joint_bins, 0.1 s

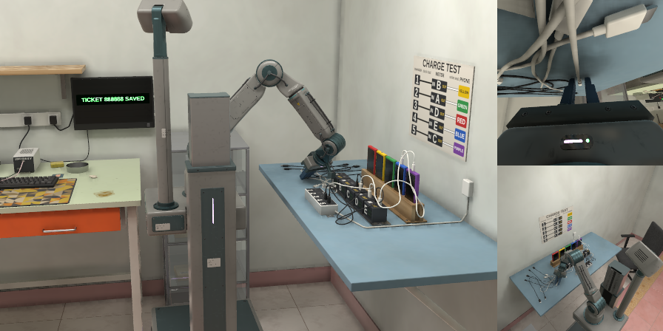R joints 91 36 -15 109 43 77 24, 95 -409 16, 65 28 -70, -40 92 0, 18. Torso joints 410. Base. Camera -2159 248 670, 95 -18 -25, -19 -98 0

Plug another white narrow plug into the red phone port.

127 127 128 129 128 126 128 0 128 128 128 128
